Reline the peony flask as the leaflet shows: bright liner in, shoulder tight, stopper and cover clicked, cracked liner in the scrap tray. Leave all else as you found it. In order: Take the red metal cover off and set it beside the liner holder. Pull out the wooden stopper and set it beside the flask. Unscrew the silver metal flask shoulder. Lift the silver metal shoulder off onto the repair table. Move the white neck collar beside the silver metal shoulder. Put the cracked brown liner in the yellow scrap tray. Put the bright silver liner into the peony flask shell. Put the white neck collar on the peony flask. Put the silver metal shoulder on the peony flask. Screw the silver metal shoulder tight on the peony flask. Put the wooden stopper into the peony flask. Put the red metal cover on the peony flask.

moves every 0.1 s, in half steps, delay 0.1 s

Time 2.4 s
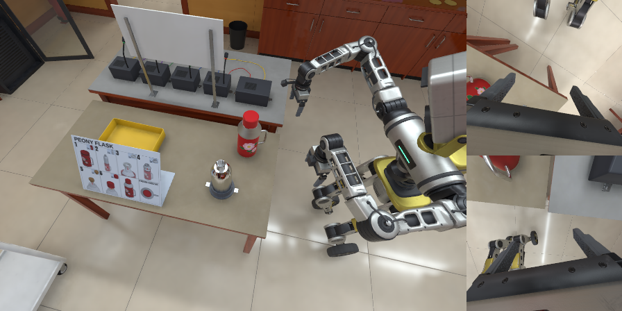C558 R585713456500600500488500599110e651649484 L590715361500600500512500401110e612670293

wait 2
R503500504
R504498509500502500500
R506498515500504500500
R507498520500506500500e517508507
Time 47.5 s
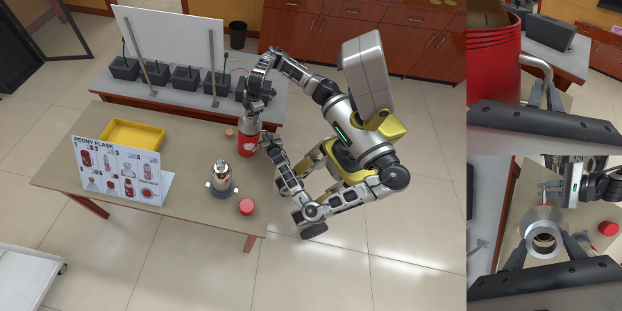C558 R527702427500600500540500408066e553667491 L550747437483534593598500518012e588720320

R500454500
R502472501
R500488500
hold
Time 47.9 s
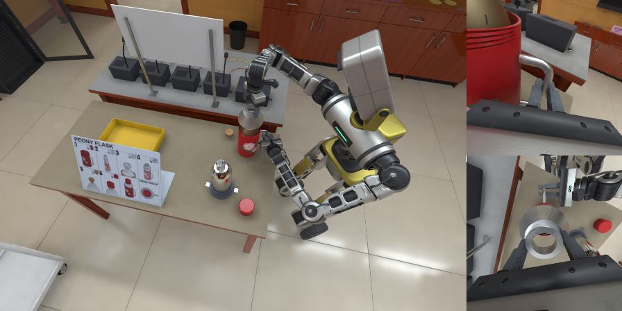C558 R527692427500600500540500408066e552664489 L550747437483534593598500518012e587720320

R500500500
hold
R500500500
R490498501500502500500
R476498502500504500500
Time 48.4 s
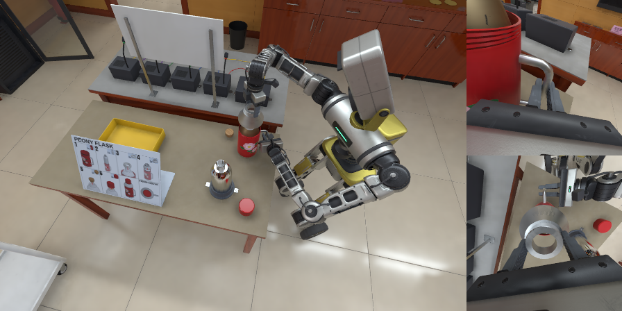C558 R527692427500600500540500408066e552664489 L550747437483534593598500518012e588720320

R452496503500510500500e494484490
R433494506500514500500e489480482
R415498508499516502500e483488477
R408514508499518502500e477498471
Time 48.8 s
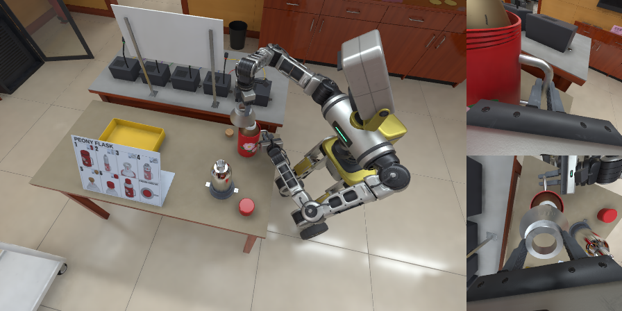C558 R515691428501600500533500405066e550662487 L550747437483534593598500518012e587720320

R414538507502520501500
R425564506502522501500
R442582504499522502500
R459594504499520502500
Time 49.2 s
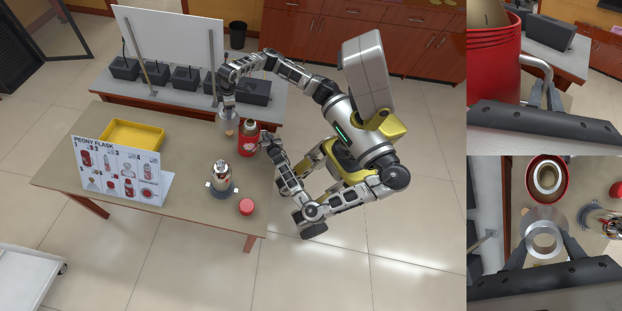C558 R498701430501600500517500402066e546663481 L550747437483534593598500518012e588720320

R469600501501520503500
R475602500499520502500
R478602502500522500500
R483602502500522500500
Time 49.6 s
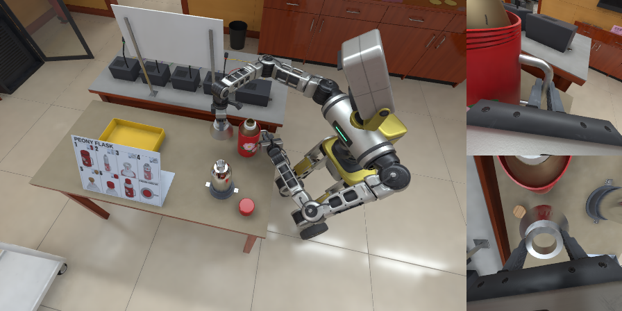C558 R491722430500600500502500400066e544671480 L550747437483534593598500518012e588720320

R486602501500520500500
R487598502499520502500
R490590501499518502500
R493580501500516500500e494524485
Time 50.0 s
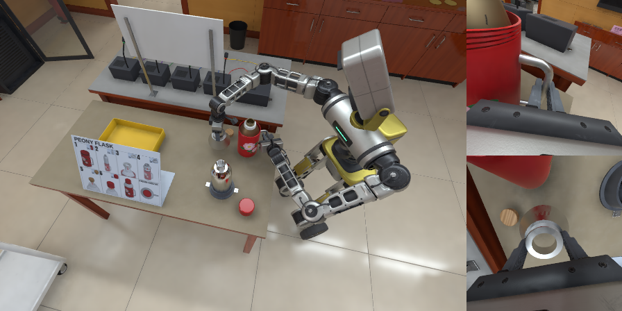C558 R488744431500600500487500401066e543680477 L550747437483534593598500518012e588720320

R496564500502512501500
R498548499502508501500
R500534500
R500520500500500500524
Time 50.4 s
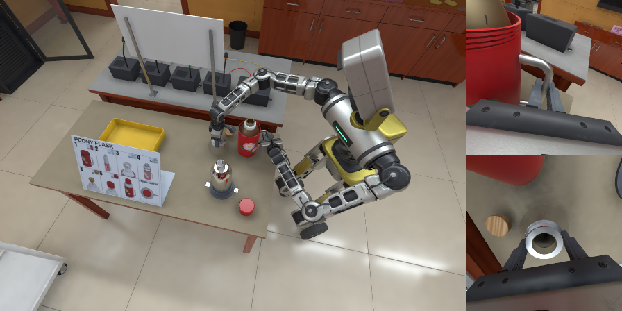C558 R487757431500600500479500402066e542685474 L550747437483534593598500518012e588720320

R500508500
hold
hold
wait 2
R500488500
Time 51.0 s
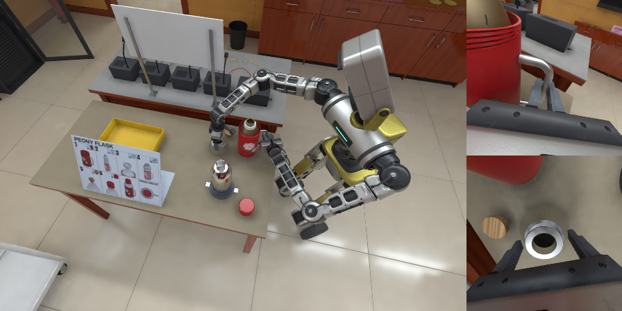C558 R487759431500600501479501402090e542686474 L550747437483534593598500518012e588720320

R500476500
R501466503498502499500
R506462506498506499500
R521458516500512500500
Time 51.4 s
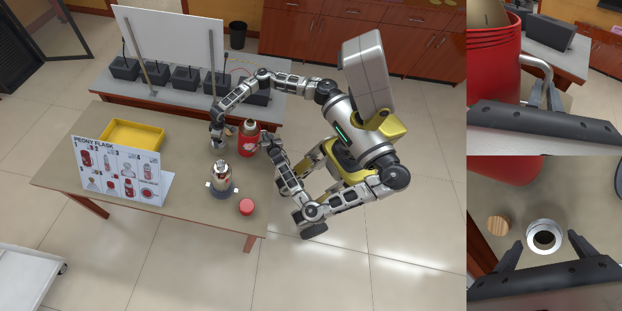C558 R487755431500600500479500402090e542684475 L550747437483534593598500518012e588720320

R535452527502520501500
R550440533500526500500
R560430531498532499500
R567424524500534500500
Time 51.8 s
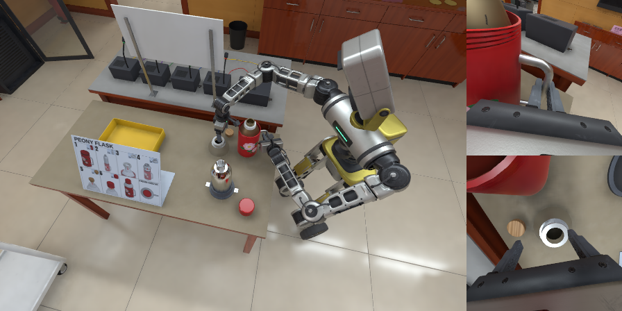C558 R494744436500600500465500406090e547680484 L550747437483534593598500518012e588720320

R571422512500534500490
R572420499499534497500
R570420489499534497500
R568422476501534498500e510474510 Le500502500
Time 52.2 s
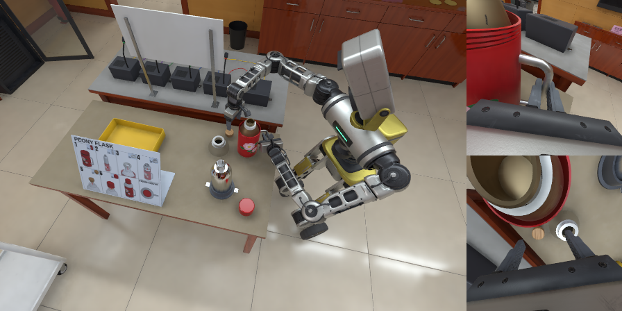C558 R509727439499600500443499418080e556675494 L550747437483534593598500518012e588720320

R565426465501534498500
R555438460499530497500
R543454460499524497500
R529474468501518498500
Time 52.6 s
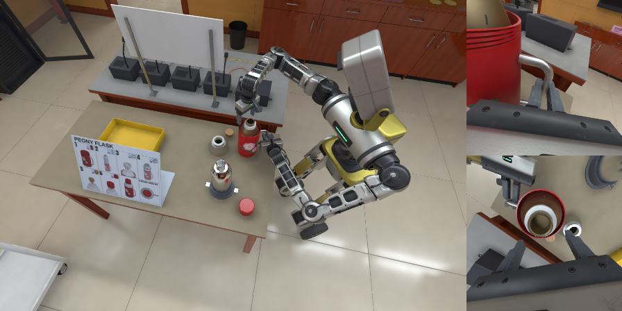C558 R523711432499600500425499434080e557670495 L550747437483534593598500518012e588721320

R518496476500510500500
R509524489498504499500
R502544497
R500540500
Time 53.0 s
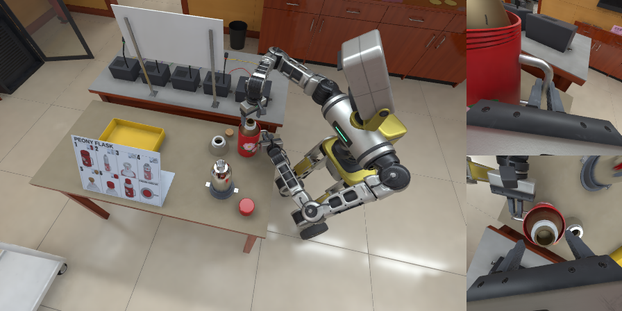C558 R527710427499600500419499441080e555670493 L550747437483534593598500518012e588721320

R500526500
R500512500
hold
hold
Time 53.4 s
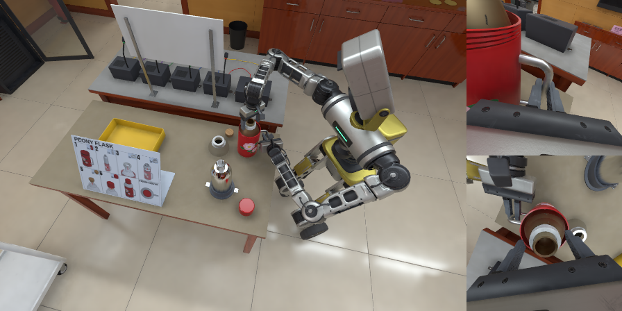C558 R527716427500600500419500441080e555672493 L550747437483534593598500518012e588721320

R500500500500500500462
hold
hold
hold
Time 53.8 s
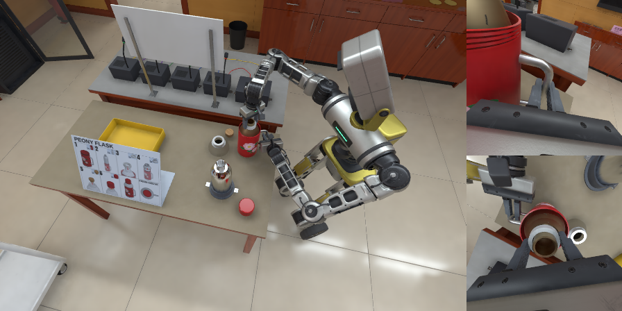C558 R527717427500600500419500441056e555672493 L550747437483534593598500518012e588721320

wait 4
R500490500
R500478500
R500462500
R500452500
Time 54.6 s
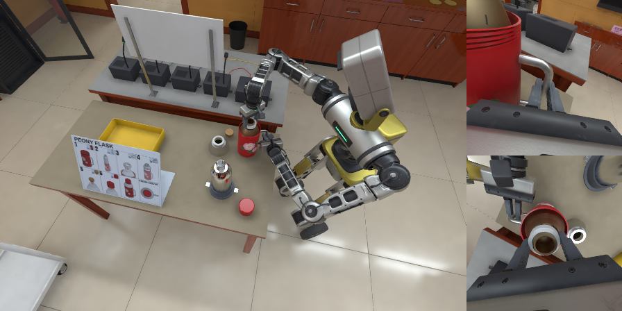C558 R527714427500600499419500441056e555671493 L550747437483534593598500518012e588721320

R500458500
R500472500
R500486500
hold
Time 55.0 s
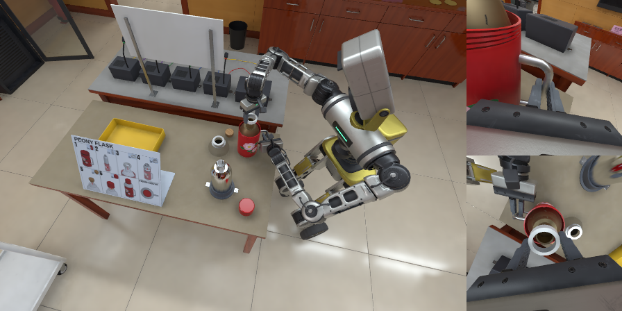C558 R527706427500600499419499441056e554669492 L550747437483534593598500518012e588721320

hold
hold
R493500505500504500500
R484500512500510500500
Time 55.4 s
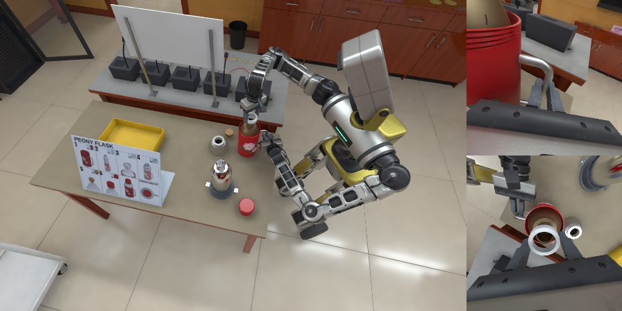C558 R527705427500600500419500442056e554669492 L550747437483534593598500518012e588721320

R468498524500516500500
R454500534500524500500e508494507
R442510543500530500500
R437520547502534501500
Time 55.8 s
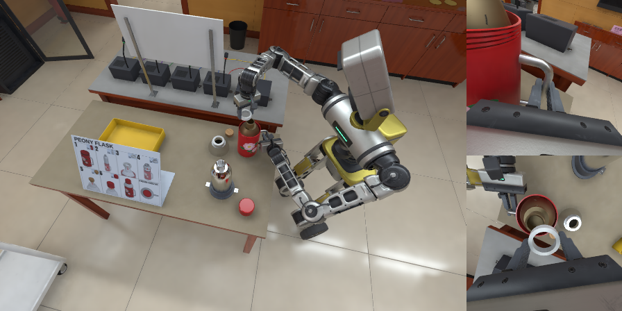C558 R519705433500600499411500454056e555668493 L550747437483534593598500518012e588721320

R440536546502536501500
R444548542500536500500
R449558538500536500500
R453564535501536503500
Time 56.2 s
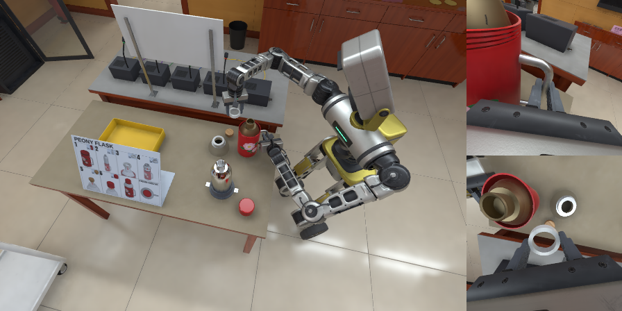C558 R506714443501600500402501479056e556671494 L550747437483534593598500518012e588721320

R456566533501534503500
R457568531500536500500
R458570529500536500500
R460570530500536500500
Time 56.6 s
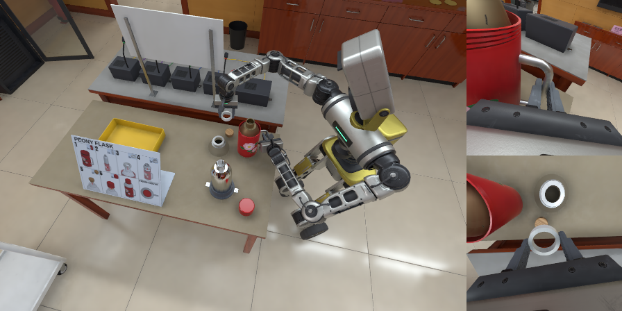C558 R497729450501600500400501507056e555674493 L550747437483534593598500518012e588721320

R461570529501536503500
R461570529501536503500e483516481
R462572527500534500500e484514480
R462572527500534500500
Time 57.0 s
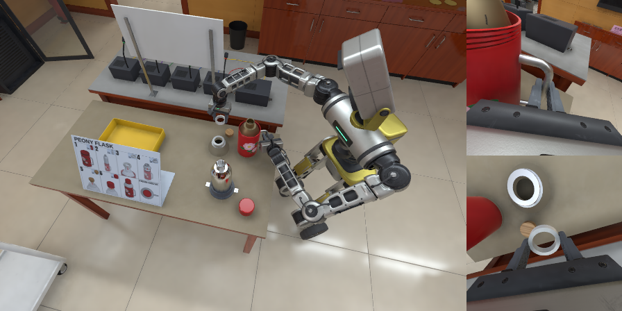C558 R488744456500600500406500533056e552679490 L550747437483534593598500518012e588720320

R465572526501536503500
R468572524501536503500
R476570519500532500500
R482564513500526500500
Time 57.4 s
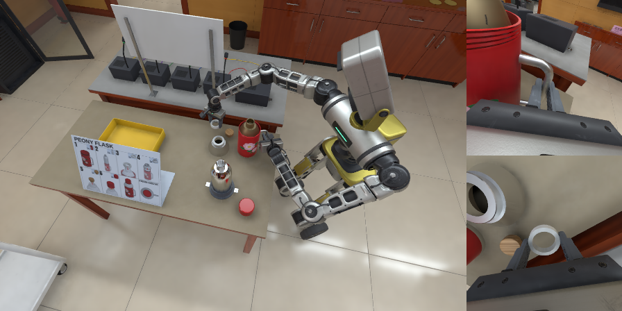C558 R481760462500600500418500557056e548684484 L550747437483534592598500519012e588721319

R489554508500520500500
R495542502499514502500
R498530499
R500518500500502500524
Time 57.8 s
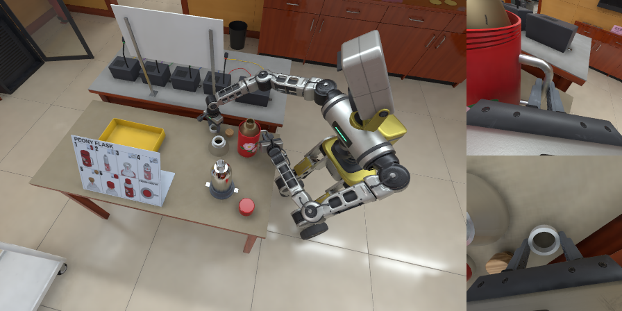C558 R479771463500600500426500567056e545690478 L550747437483534592598500518012e588721319

R500508500
R500502500
hold
R500500500
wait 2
R500488500
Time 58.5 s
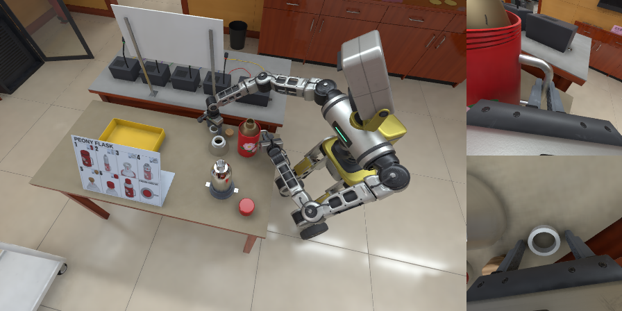C558 R479773463500600500426500567080e545692477 L550747437483534592598500518012e588721319

R501476498
R504466497498506499500
R510462494495516497500
R523454488489534496500
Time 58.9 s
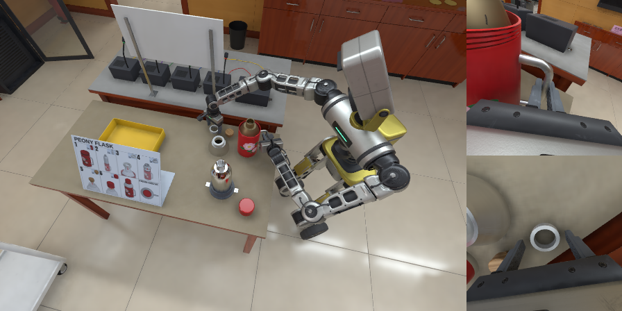C558 R479768463500600499427501569080e545690479 L550747437483534593598500518012e588721319

R535448478482548492500e525474541
R542442473480558487500e528470541
R547438469479562484500
R550438468479562479500
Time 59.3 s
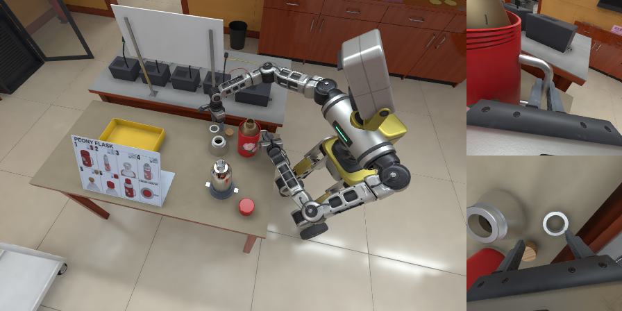C558 R486757459504599487454513588080e550684487 L550747437483534593598500518012e588720320

R549436470479562477500
R547436469480560475500
R549436470481560473490
R550436468483560470500
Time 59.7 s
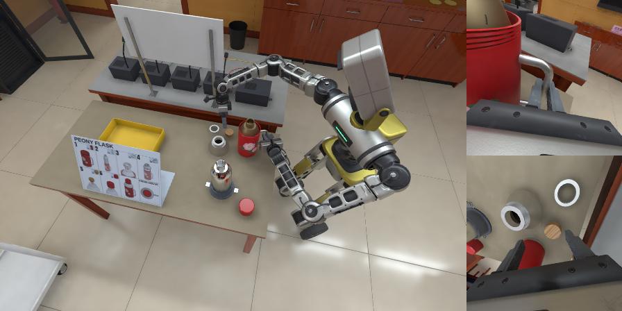C558 R496743452509595469501531595080e558680495 L550747437483534593598500518012e588720320

R548436467483558465500
R548436467484556463500
R550436468485554462500
R549436470484554459500
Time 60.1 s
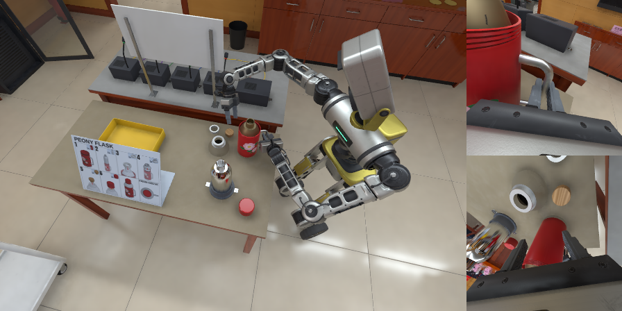C558 R507729445514587453548535580070e565677501 L550747437483534593598500518012e588720320

R549436470486552455500
R547438469487548454500
R545440468488544456500
R540450474489536462500
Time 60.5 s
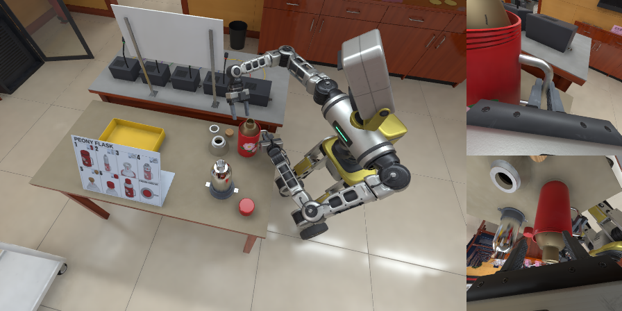C558 R518715439519576438583521551070e572675505 L550747437483534593598500518012e588720320

R533462477493528468500
R522484478496518479500
R515504474498510487500
R512526466
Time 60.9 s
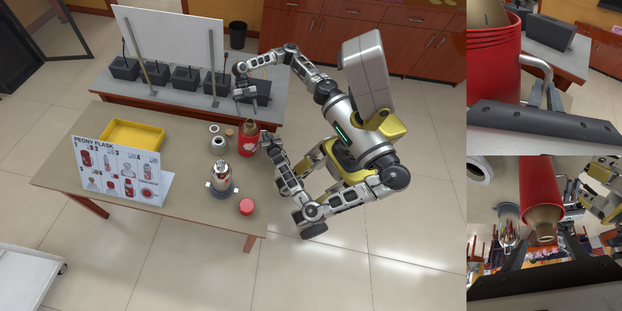C558 R525707433521568430595502531070e576674508 L550747437483534593598500518012e588720320

R513536461
R510530469
R506520481500500500460
R503510490500500500460
